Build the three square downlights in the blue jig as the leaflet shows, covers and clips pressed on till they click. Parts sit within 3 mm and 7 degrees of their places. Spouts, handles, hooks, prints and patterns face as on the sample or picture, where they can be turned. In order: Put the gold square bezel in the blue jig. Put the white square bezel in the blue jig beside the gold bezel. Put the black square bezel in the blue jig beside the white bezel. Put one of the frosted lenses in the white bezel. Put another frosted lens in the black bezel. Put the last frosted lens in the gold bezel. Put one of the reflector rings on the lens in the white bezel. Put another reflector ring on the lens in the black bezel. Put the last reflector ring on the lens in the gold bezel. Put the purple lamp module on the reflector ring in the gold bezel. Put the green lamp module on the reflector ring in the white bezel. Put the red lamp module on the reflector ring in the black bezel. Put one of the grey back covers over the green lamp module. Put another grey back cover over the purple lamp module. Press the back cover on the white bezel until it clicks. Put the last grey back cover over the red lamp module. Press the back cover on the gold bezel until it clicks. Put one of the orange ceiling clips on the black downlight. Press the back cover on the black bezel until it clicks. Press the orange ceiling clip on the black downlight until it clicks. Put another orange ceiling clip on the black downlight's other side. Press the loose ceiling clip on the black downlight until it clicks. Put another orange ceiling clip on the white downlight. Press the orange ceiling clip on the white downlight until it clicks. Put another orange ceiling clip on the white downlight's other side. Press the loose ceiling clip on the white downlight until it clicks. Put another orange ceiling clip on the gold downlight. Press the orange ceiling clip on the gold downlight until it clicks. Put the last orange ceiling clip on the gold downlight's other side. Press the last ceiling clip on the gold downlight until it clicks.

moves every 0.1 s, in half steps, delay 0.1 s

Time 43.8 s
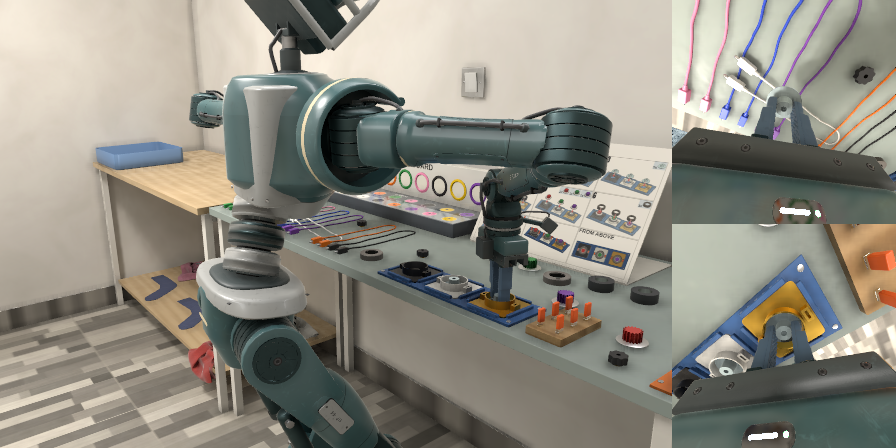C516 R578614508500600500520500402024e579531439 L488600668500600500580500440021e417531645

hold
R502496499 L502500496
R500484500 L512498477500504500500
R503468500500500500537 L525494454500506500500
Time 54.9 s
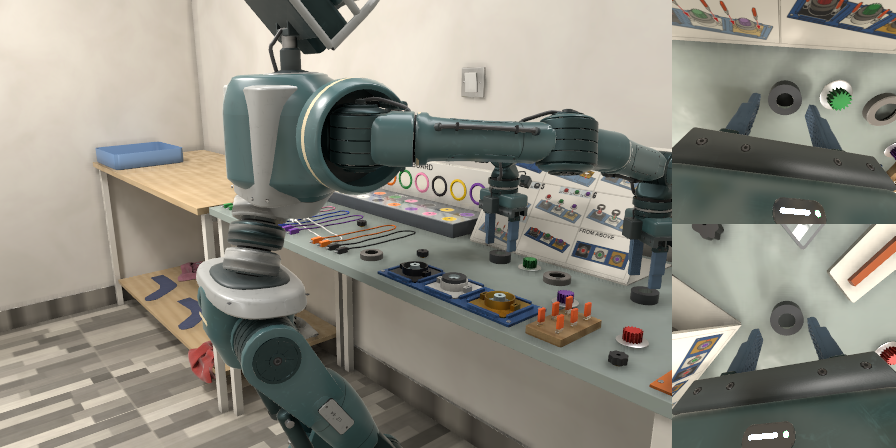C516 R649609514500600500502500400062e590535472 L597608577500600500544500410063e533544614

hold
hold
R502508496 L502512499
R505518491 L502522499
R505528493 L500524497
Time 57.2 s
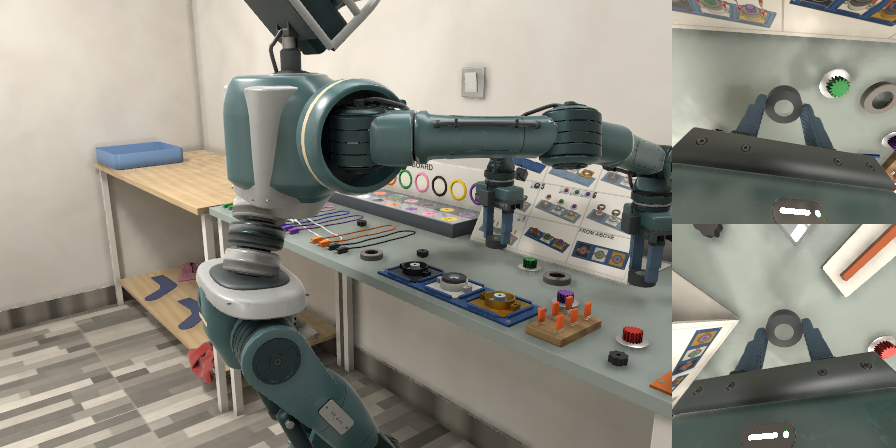C516 R645605513500600500502500400047e589531466 L592603574500600500544500410048e532541618

R400480494 L395486459
R395490495 L393494458
R396494492498500501500 L392500456
R396498492e478486454 L391510458
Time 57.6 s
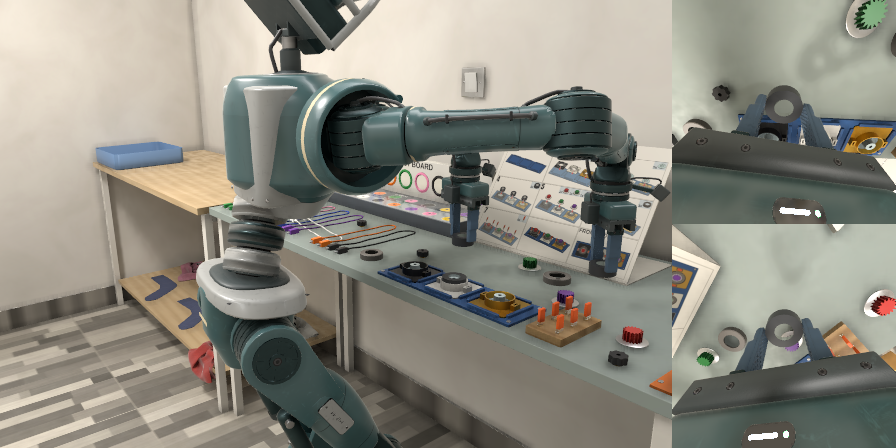C516 R625600511500600500502500400047e585526450 L570599566501600500544500410048e527539626

R397500494 L396516461
R397506494 L415522466
R397510494 L437526474498500501500
R400514494 L467518485
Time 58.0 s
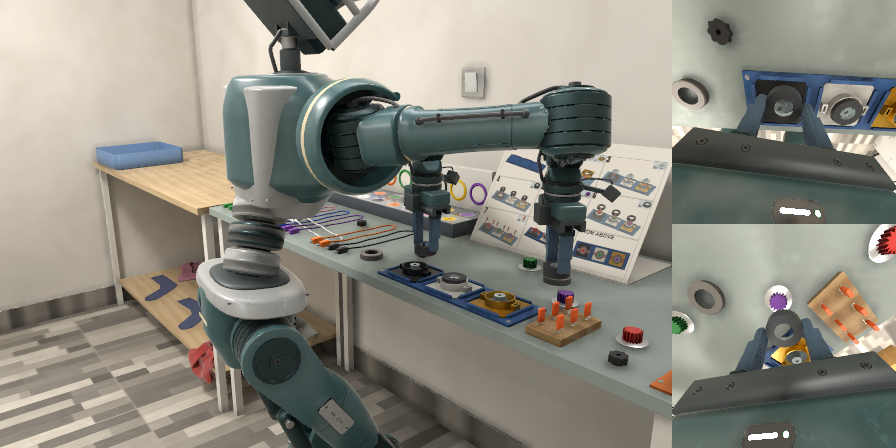C516 R602600510500600500502500400047e580525441 L549602557500600501544500410048e525542628

R402518494 L489508496
R421524498
R445526499
R472518500
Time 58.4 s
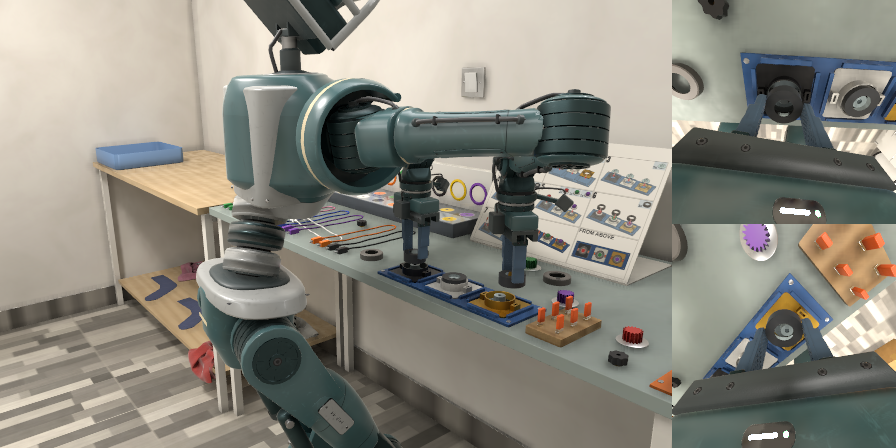C516 R582604509500600500502500400047e578527437 L545605555500600500544500410048e525544628

hold
R500502500
hold
hold
hold
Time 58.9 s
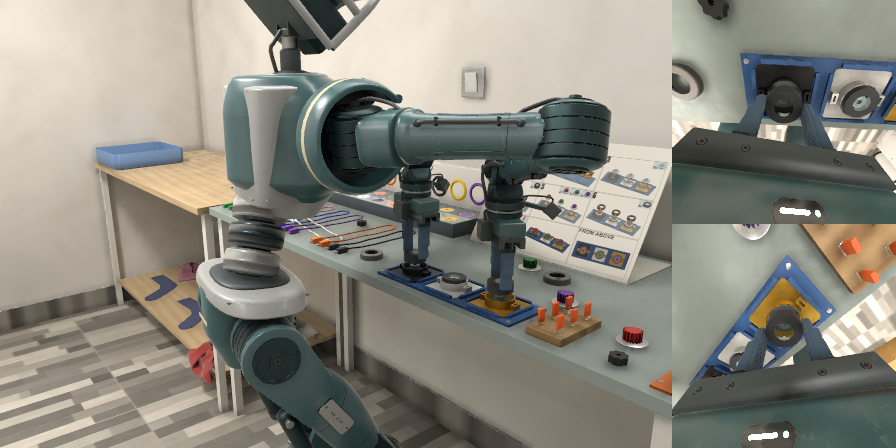C516 R578606509500600500502500400047e578528437 L545605555500600500544500410048e525544628

R499504498
R500508497
R500514497
R500518500
R498520501e505498506
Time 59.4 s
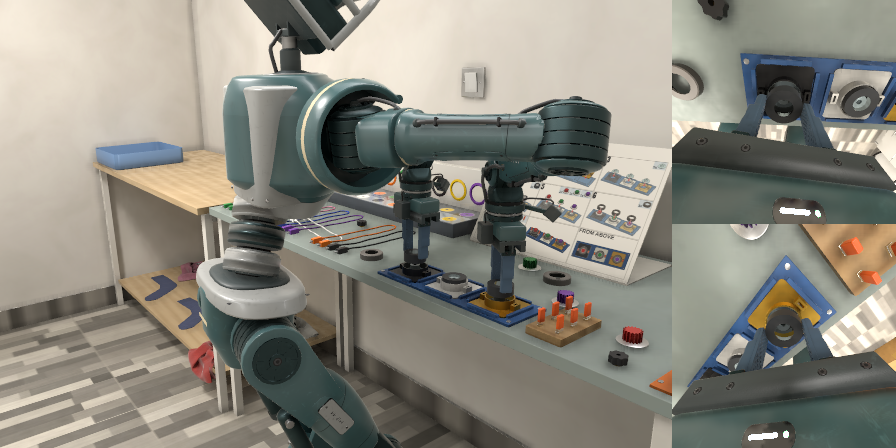C516 R578608508500600500502500400047e578529437 L545605555500600500544500410048e525544628

R500518500e504498505
R501512502
R500510500500500500510
R500504500500500500508
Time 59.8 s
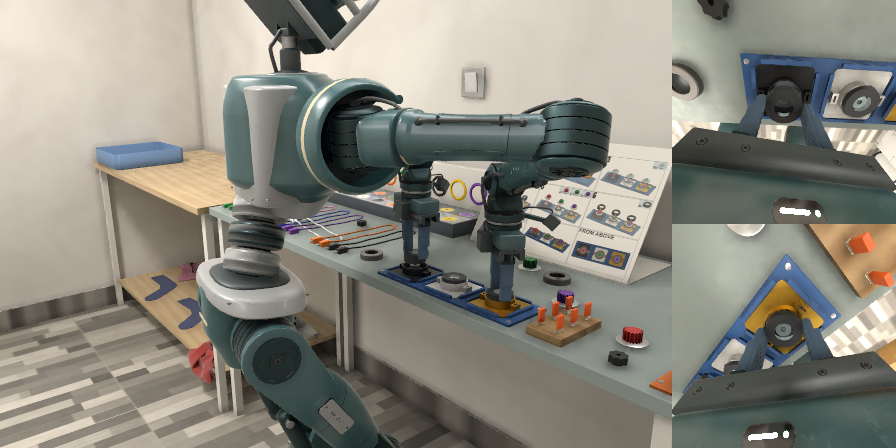C516 R578612508499600500502500400047e579529439 L545605555500600500544500410048e525544628

hold
hold
R500498500
R500488500
R503474500
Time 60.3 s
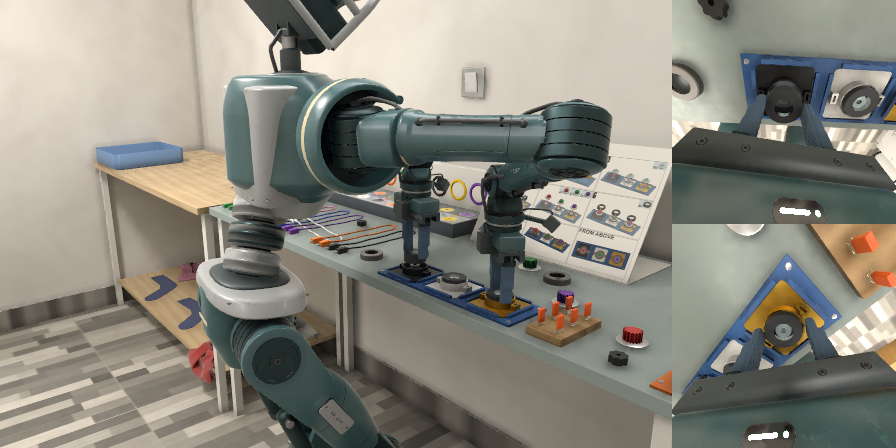C516 R578612508499600500502500400055e579529439 L545605555500600500544500410048e525544628

R516464500
R534464503
R563476508
R590490512500500500487
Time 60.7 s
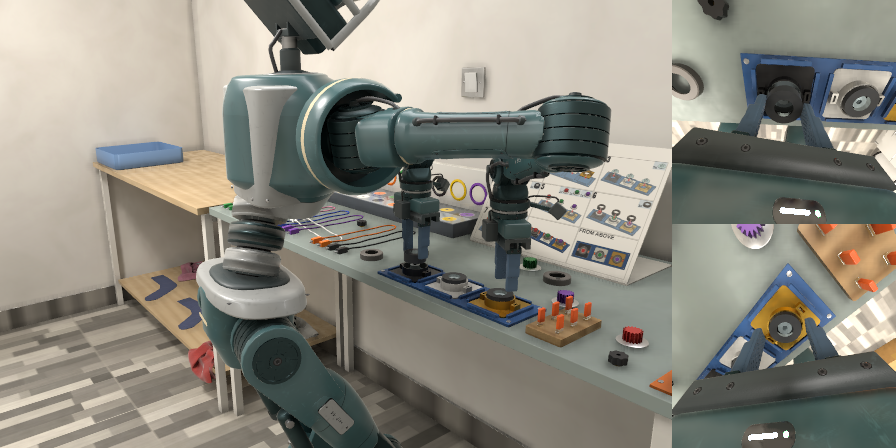C516 R582605509500600500502500400055e578527437 L545605555500600500544500410048e525544628

R603500512
R600508512e518496532
R582516508
R560520508
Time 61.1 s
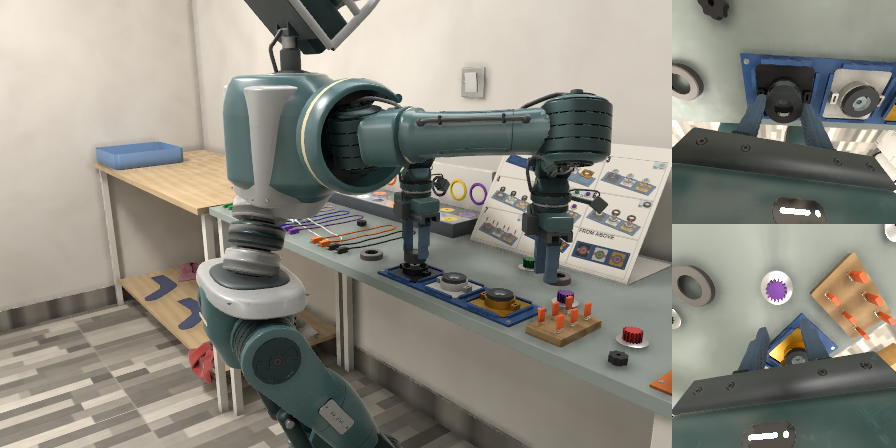C516 R602605511499600500502500400042e581526443 L545605555500600500544500410048e525544628

R531516503
R510510502
hold
hold
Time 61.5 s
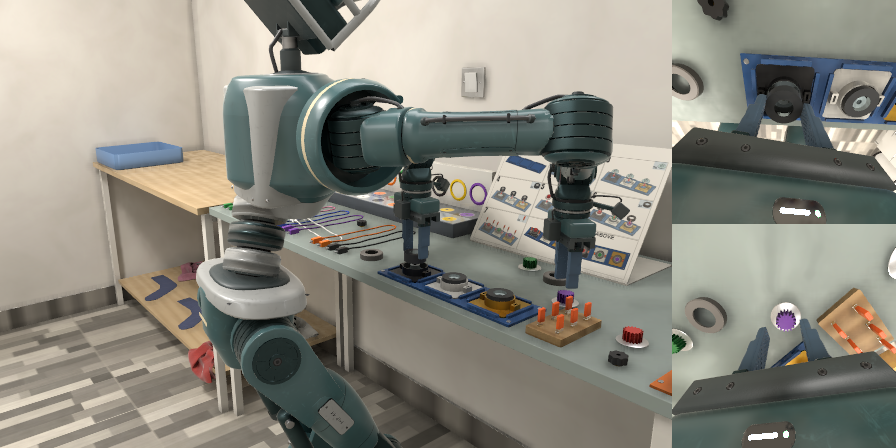C516 R610608512500600500502500400042e583528447 L545605555500600500544500410048e525544628

hold
L500504500
L500510500
L500514500
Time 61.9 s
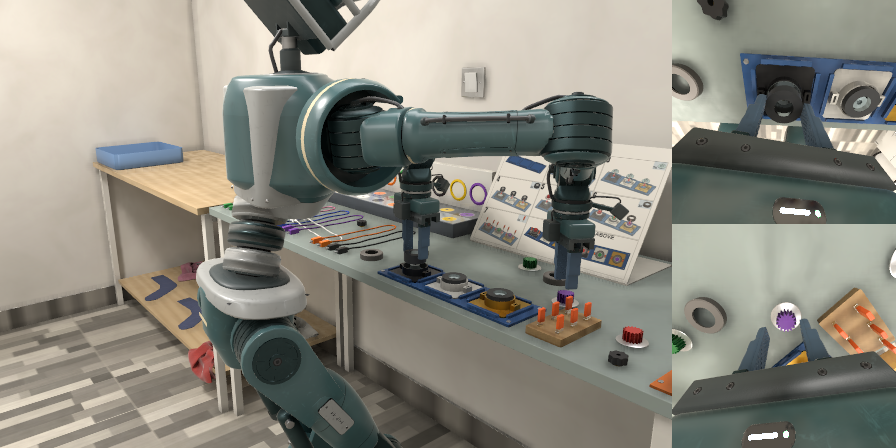C516 R610608512500600500502500400042e583528447 L545605555500600500544500410048e525544628

R502502499 L500518500
R501510494 L500520500
R501522492 L500518500
R501534494 L500514500
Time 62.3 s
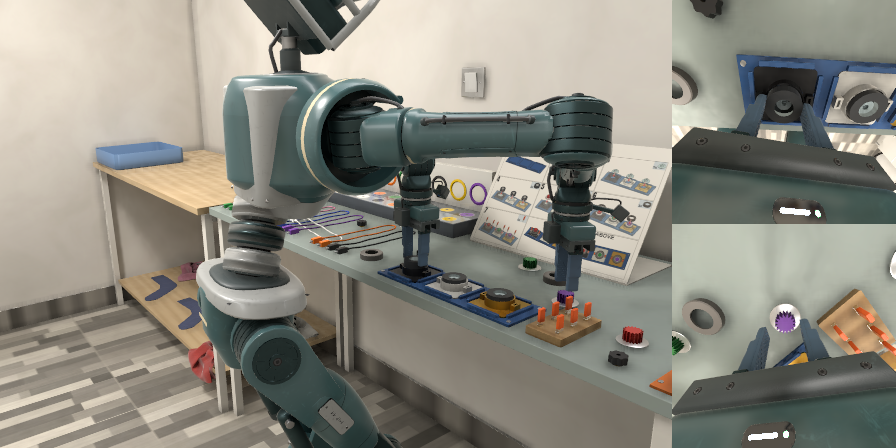C516 R610610511500600500502500400042e583528447 L545609556500600500544500410048e525546627

R500540500 L500510500
R498528501
R500510500
hold
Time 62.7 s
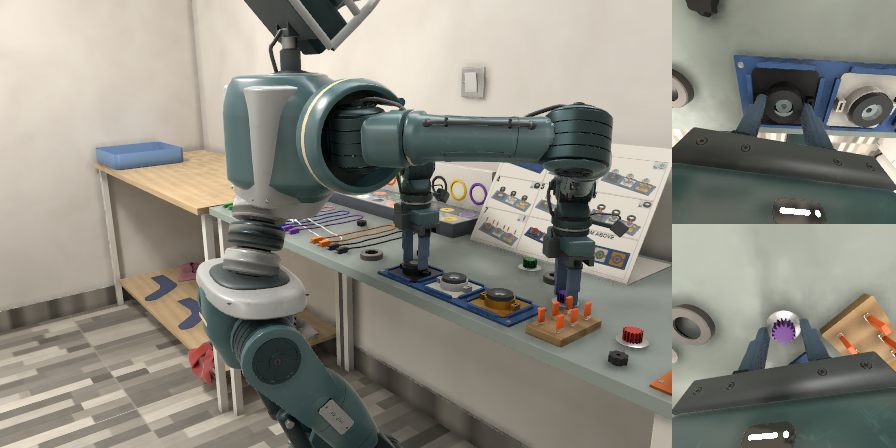C516 R610616511500600500502500400042e584531448 L545611555500600500544500410048e525547627

R500500500502498499482 L500502500500500500510
L500502500500500500508
R500500500500500500500
hold
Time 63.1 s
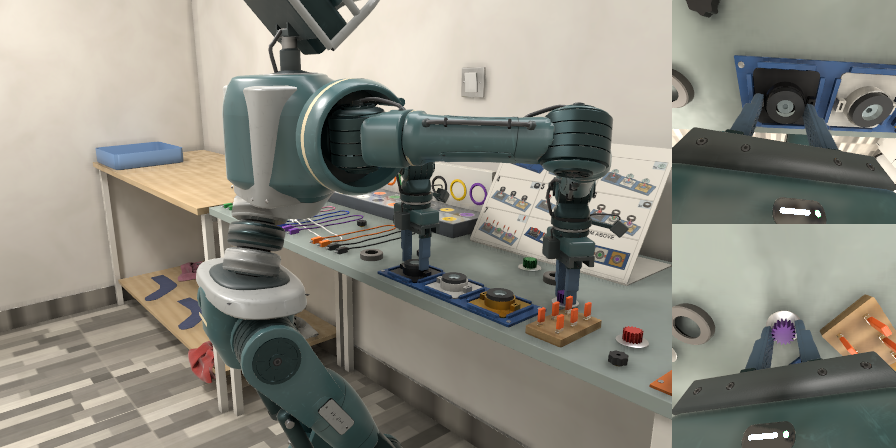C516 R610616511500600500503500400029e584531448 L545611556500600500544500410056e525547627

R500498500 L500500500
R500490500 L500488500
R500478500500500500494 L500474500500498500513
R499464498 L496464511500496500500
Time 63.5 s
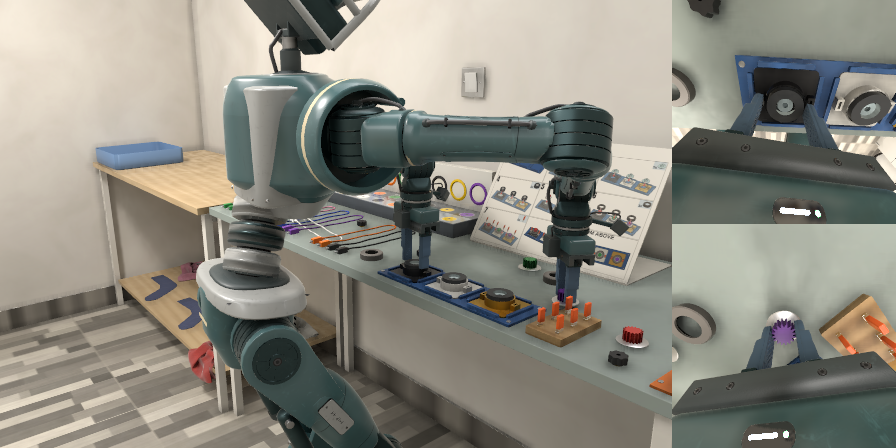C516 R610615511500600500503500400028e584531447 L545609556500600500544500410056e525547627

R493454498 L493464526500492500500
R470446498 L488468546500480500500
R442450496 L484476562500470500500
R422466494e482484468 L480482573500466500500
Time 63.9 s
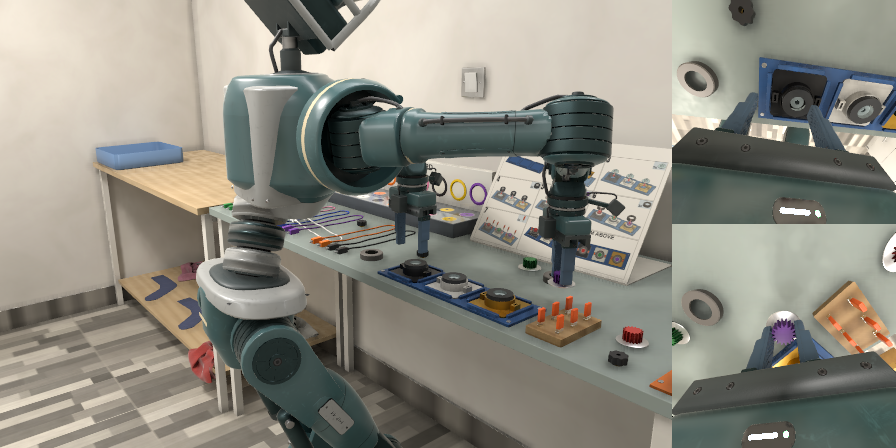C516 R606605511500600500503500400028e582527444 L543602563500600500554500416069e521543633

R411484492e483488473 L476486579501466502500
R407500491 L478488580501466502500
R410508491 L476490581500466500500
R428516494 L476494581500466500500
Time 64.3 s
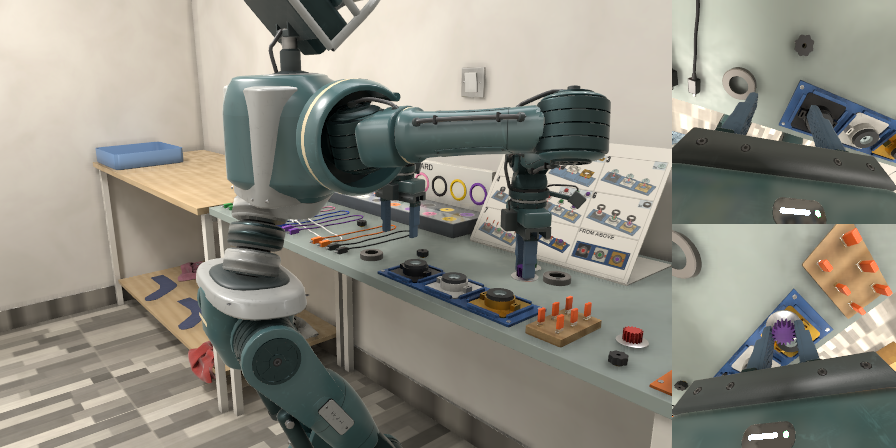C516 R587602509501600500503500400028e578525438 L538599580500600500573500432069e507540646

R451520496 L476500581501464502500
R475516497 L478504580501464502500
L477506576501468502500
R500502500 L481506565502472499500
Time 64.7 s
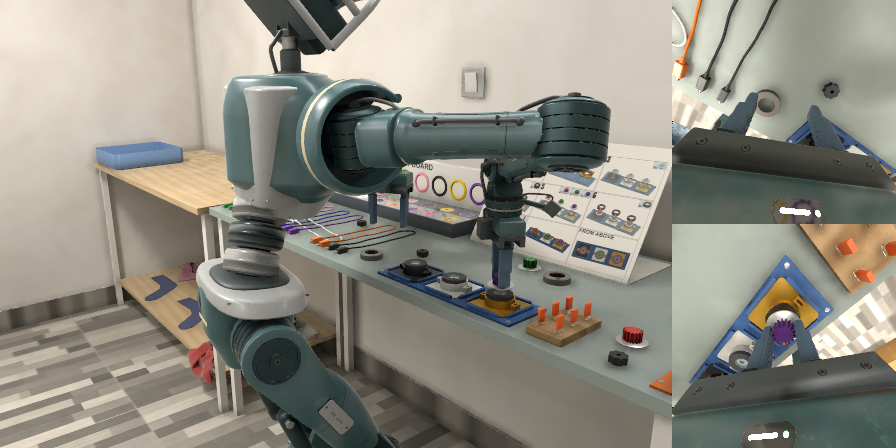C516 R578605508500600500503500400028e578527436 L533599597500600500589500454069e489539655

L487506547502478499500
L495502525
L499500508
hold
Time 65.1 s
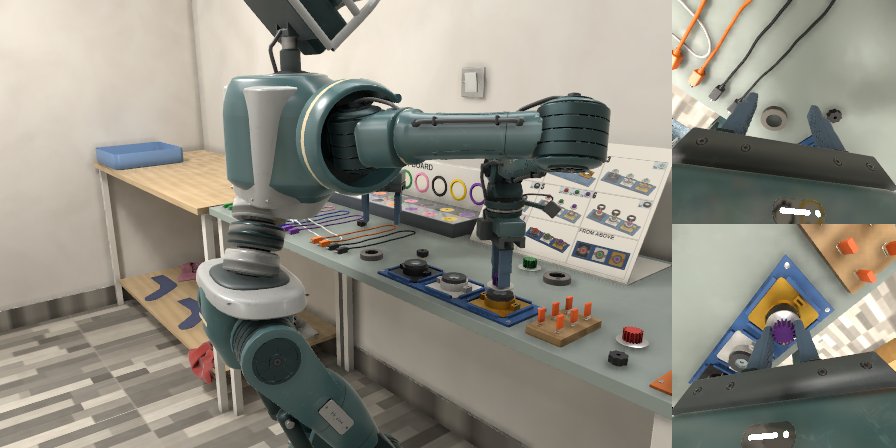C516 R578605508500600500503500400028e578527437 L530600605500600500594500465069e477538658

hold
R500504503
R498510504
R498512501
R500512500
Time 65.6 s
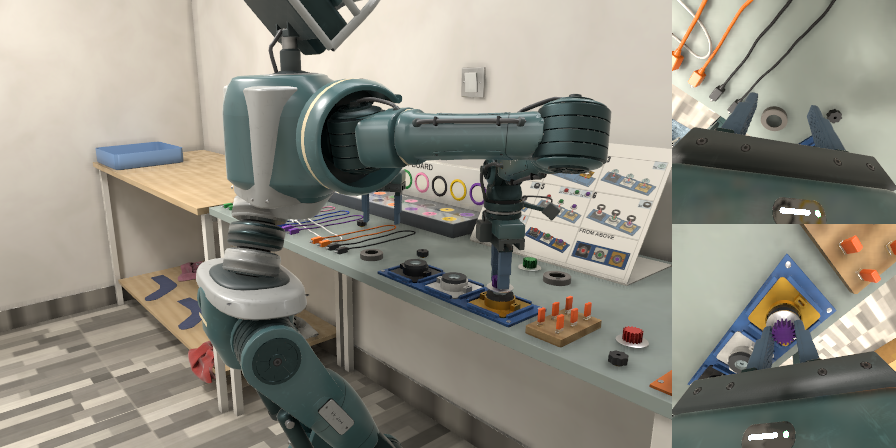C516 R578607508500600500503500400028e578528437 L530600605500600500594500465069e477538658

R500510500
R501508502499500498510
R500504500499500498508
R500502500500500500500
